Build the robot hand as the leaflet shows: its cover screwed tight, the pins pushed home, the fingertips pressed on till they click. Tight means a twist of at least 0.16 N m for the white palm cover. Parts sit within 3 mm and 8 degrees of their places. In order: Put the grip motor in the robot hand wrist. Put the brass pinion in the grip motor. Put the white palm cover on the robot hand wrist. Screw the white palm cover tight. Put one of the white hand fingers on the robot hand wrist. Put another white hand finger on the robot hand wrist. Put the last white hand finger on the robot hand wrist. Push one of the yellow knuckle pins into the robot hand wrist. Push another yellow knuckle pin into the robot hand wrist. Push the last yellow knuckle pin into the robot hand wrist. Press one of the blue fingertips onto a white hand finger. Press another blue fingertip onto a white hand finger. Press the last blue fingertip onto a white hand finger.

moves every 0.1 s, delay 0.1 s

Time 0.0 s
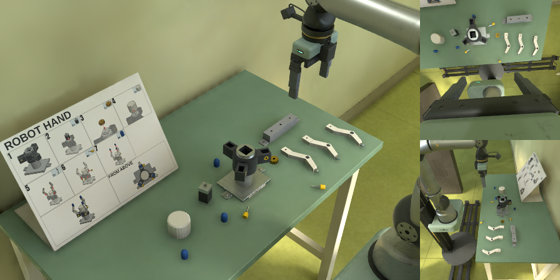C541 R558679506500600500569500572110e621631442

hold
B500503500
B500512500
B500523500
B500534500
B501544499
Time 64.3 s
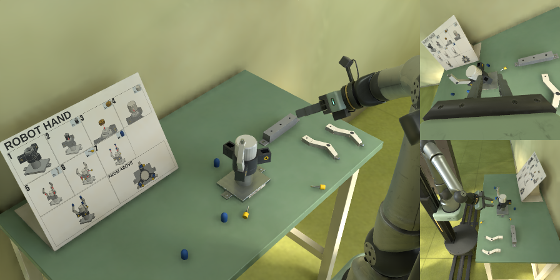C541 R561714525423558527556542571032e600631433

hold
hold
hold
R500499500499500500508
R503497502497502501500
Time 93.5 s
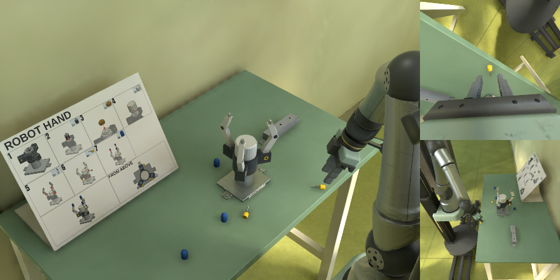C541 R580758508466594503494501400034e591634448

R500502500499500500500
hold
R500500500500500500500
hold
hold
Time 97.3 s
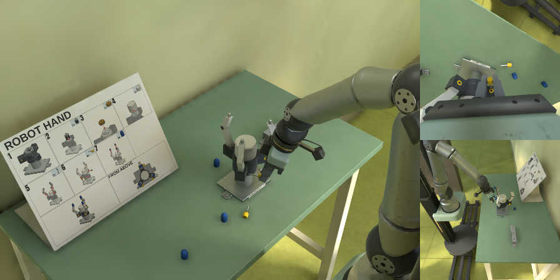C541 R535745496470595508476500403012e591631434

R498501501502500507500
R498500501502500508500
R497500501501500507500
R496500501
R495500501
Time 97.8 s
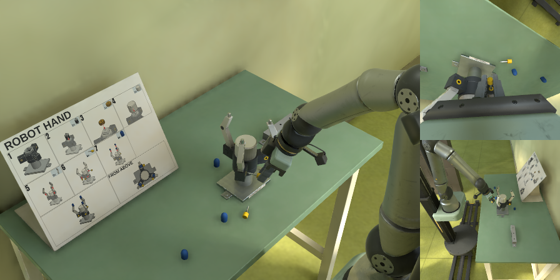C541 R534745497459591510476499403012e592631434

R494500501
R493500502
R491500502
R499500500
hold
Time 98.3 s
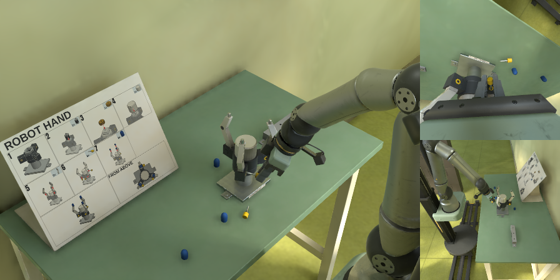C541 R533746497460591509476499403012e592631434

hold
hold
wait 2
R500499500
R501499500
R502500499
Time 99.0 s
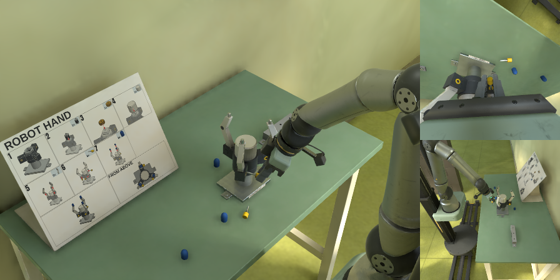C541 R533745497459591510476499403012e592631434

R501500499501499500500
R499499500
R497499501
R496500501
R494500501
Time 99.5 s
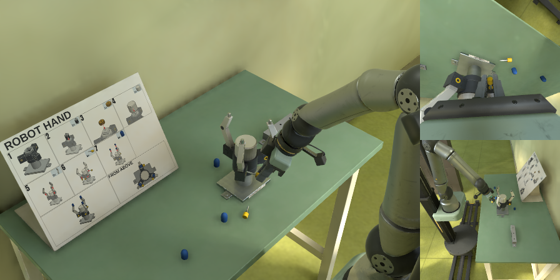C541 R533745497459590510477500403012e592631434

R492500502
R499500500500500500500
hold
hold
hold
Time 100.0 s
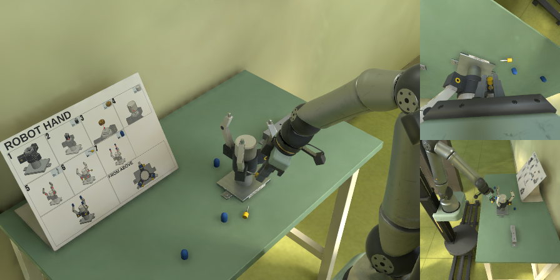C541 R533745496459591510476500403012e592631434

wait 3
R501500500
R503500500
R504500500
R502499500
R499499501
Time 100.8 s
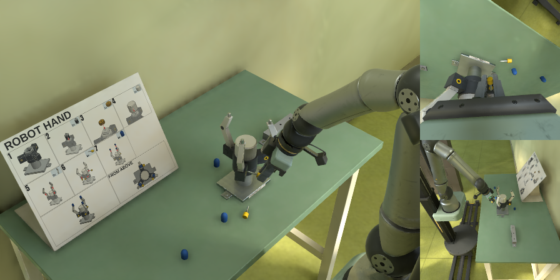C541 R534745496459591510476500403012e593631433

R496499501
R495500501
R495500501
R494500502
R499500500500500500500
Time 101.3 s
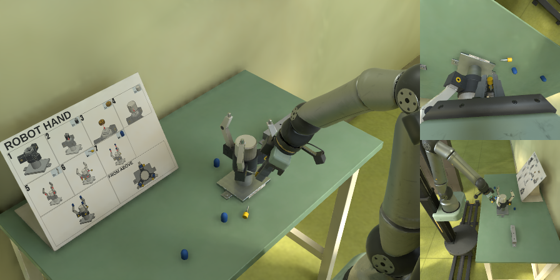C541 R533745497460591510476500403012e592631434

hold
hold
hold
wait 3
R501500500501500501500
R503500500
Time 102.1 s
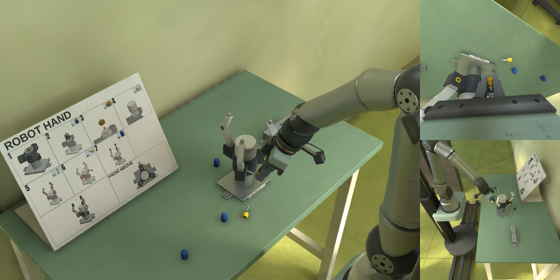C541 R533745497459591510476500403012e593631433

R504502499
R502504500
R499503500
R496501501
R494500501
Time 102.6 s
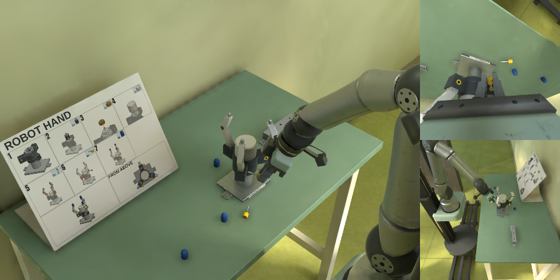C541 R534746497459590510476500403012e592631434

R494500501
R494499502
R499500500500500500500
hold
hold
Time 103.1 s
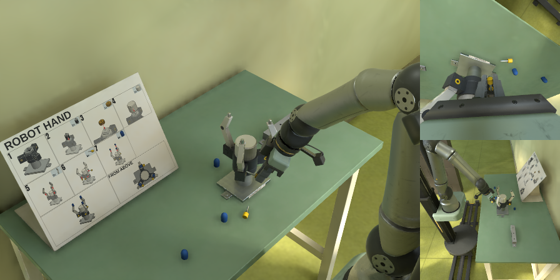C541 R533746497460591510476500403012e592631434

hold
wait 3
R501499500501499501500
R503499499
R504498499
R502496500499500500500
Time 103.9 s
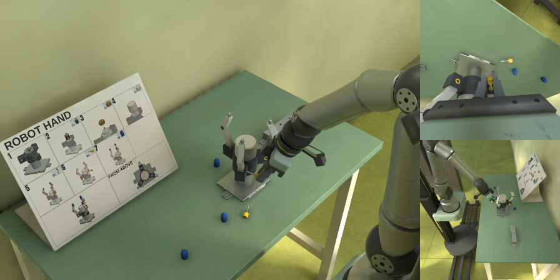C541 R534746496458590511477501403012e593631433

R500495500
R498496500
R496498501
R495500501
R495500501
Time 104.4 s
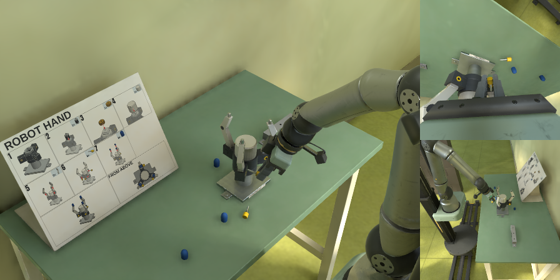C541 R533744497459590510477500403012e593631433

R494500501
R493501502
R494501502
R494501501
R492501502
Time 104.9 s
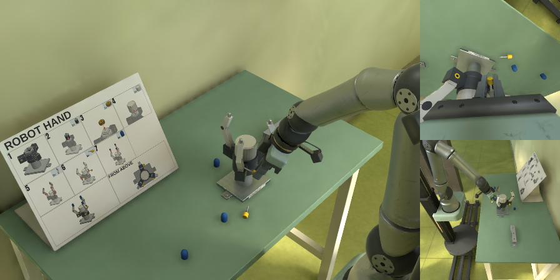C541 R531744497459591510477500403012e591631434

R500500500
hold
hold
hold
hold
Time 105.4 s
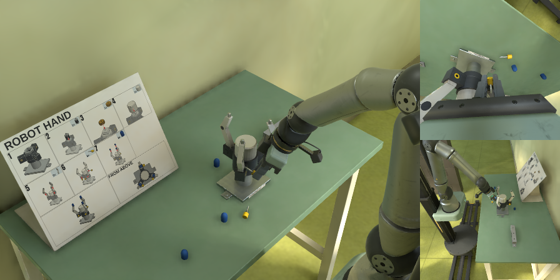C541 R531744497459590510477500403012e592631434

hold
R499500500
R497501501
R495501501
R494501501
R493500502
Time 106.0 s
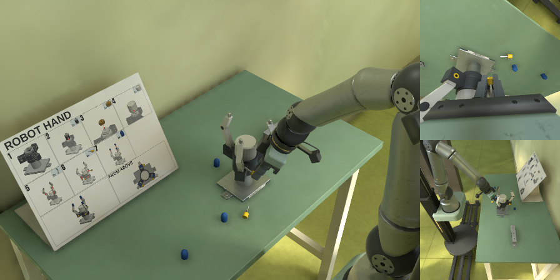C541 R530744497459591510477500403012e591631435

R491499502
R492499502
R493499501500500500500
R493499501
R492499502
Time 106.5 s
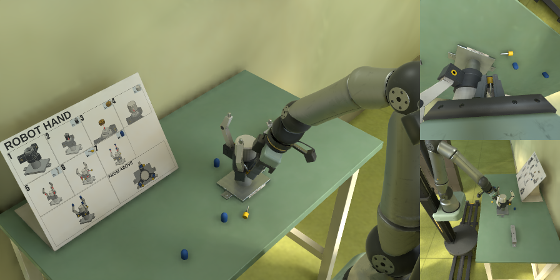C541 R527744498459591510477500403012e589631436

R489500502
R487500503
R499500500500500500500
R501499500501500501500
R501500500
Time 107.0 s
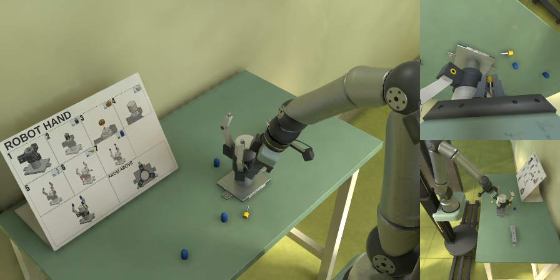C541 R527744498461591509477500403012e589632436

hold
hold
hold
R500499500500500501510
hold
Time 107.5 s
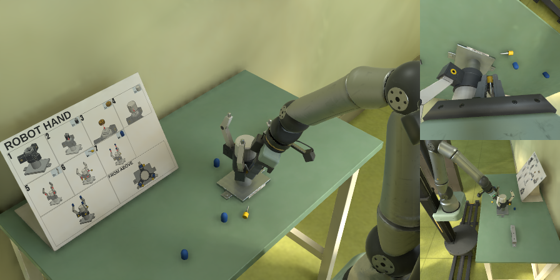C541 R527744498459591510477500403012e589631436

hold
hold
hold
hold
R501498499
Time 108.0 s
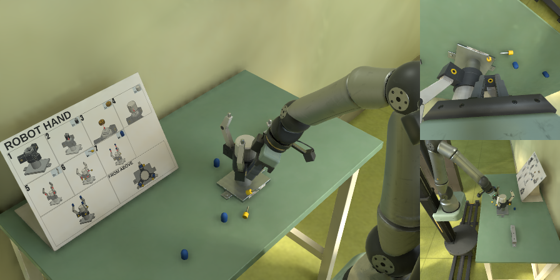C541 R527744498459591510477500403022e589631436

R505489498
R509480497501498499512
R510475495505493496500
R507477492509487493500
R501486488513479488500
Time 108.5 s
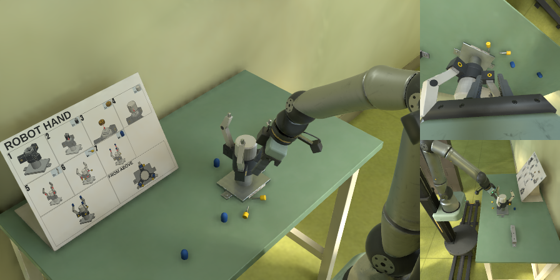C541 R531734496463592513487508401034e598630428

R496497487516472483500
R494504486517469480500
R494507486515468480500
R493512487513468479500
R493518487512468478500
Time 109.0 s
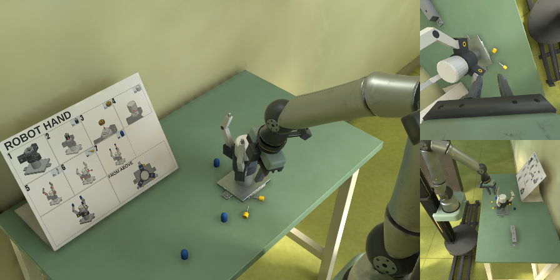C541 R528736488486596525550529418034e596630427

R494523486510468476500
R494527486508469476500
R494528487506471477500
R495528489504475480500
R497528493502484487500
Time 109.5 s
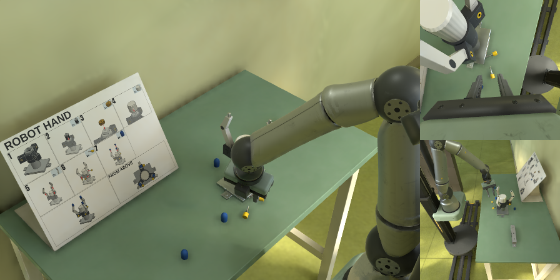C541 R525751481510592538593505463034e578633434

R499525497501493493500
R500515498
R500506500
hold
R500500500500500500500
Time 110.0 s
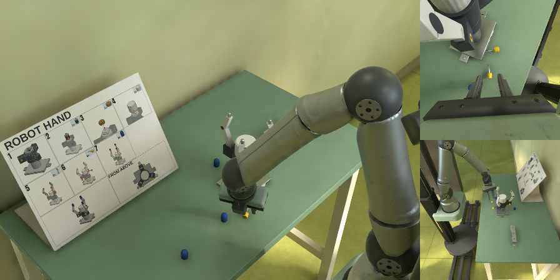C541 R524758481513591539595500469034e571635437

hold
hold
hold
R500508501
R499516501501501500500
R499520501
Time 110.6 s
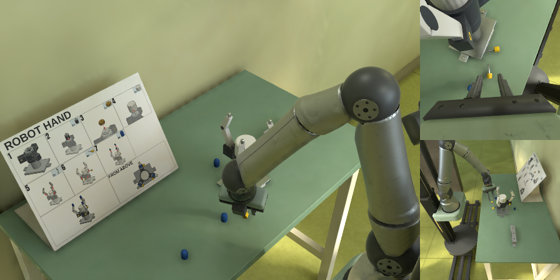C541 R524761481513591540595500468034e568636438

R500518500
R500512500
R500505500500500501466
hold
hold
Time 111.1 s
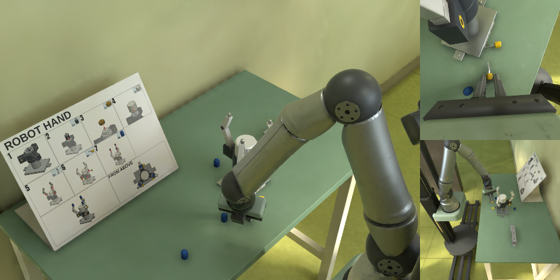C541 R524767481513591540595501468012e564638439

hold
R500498500
R500488500
R502476502500499500500
R509464507499493500500
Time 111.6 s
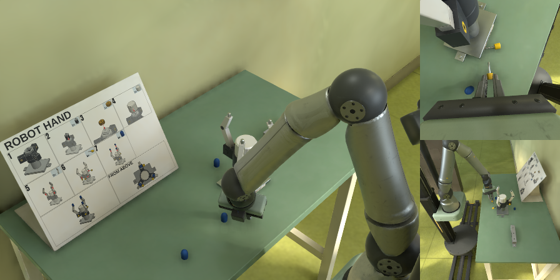C541 R524761481512591540595501469012e568636438

R516456513498486500500
R524454518498479500500
R529459522498475499500
R528474522499475500500
R525491520500478500500
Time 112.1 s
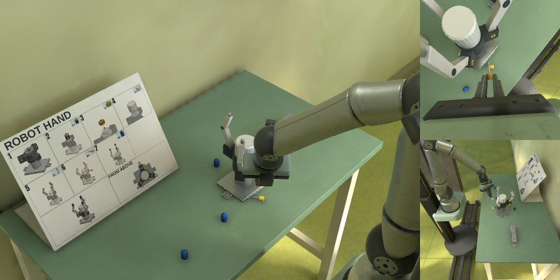C541 R537740491496592539600501507012e597630426

R518507519501482499500
R511515519501487499500
R504513521501493500500
R499506520501497500500
R497502513
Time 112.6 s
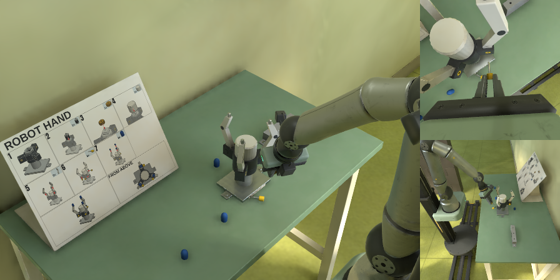C541 R542745502489592538596500527012e595631430

R498501506500500500500
hold
hold
R500500500
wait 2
R500500501502500501500
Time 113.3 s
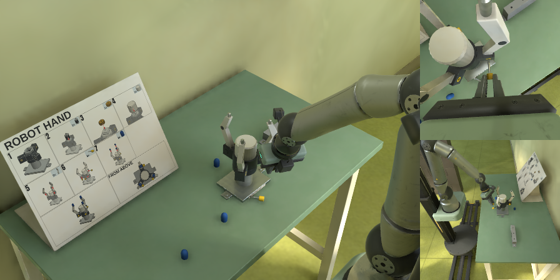C541 R542745503489592538596500527012e594631431

R500500502507500502500
R499500503508499502500
R498500504
R498500505
R498500506
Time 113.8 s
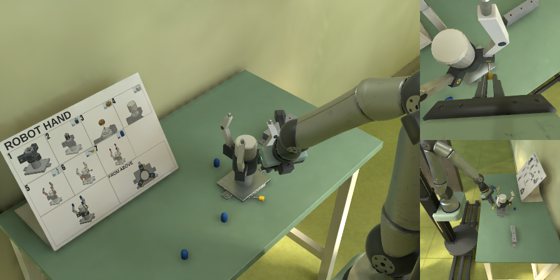C541 R541745505487588546596500528012e594631430

R498500506
R498500508
R500500501500500500500
hold
hold
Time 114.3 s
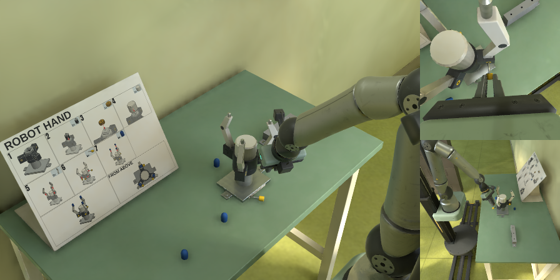C541 R541745505487589545596500528012e593631431

hold
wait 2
R500499501501500501500
R500499500
R500499499
R500499498
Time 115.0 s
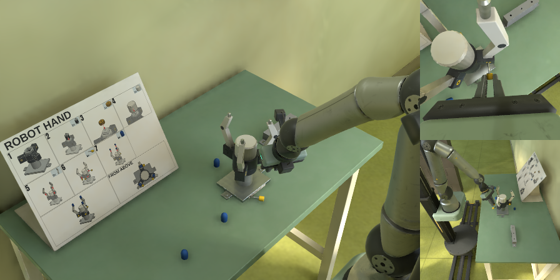C541 R541745505486588546596501528012e594631430

R500499499501501500500
R499500501
R499500503500500500500
R499500505
R498500506
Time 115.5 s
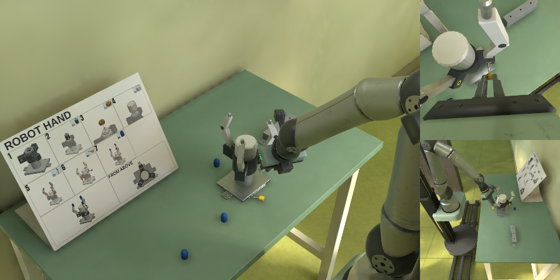C541 R541745505487588546596500528012e593631431

R498499508
R500500501500500500500
R500499501501500501500
hold
hold
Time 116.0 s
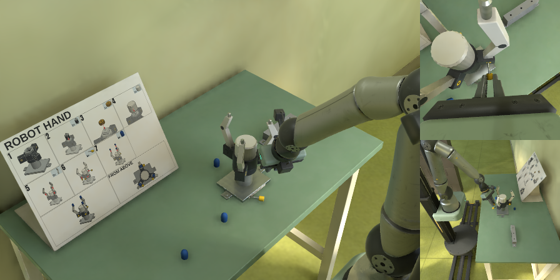C541 R541745505486588545596501528012e593631431

hold
hold
hold
R500499499501500500500
R501499497
R501501497
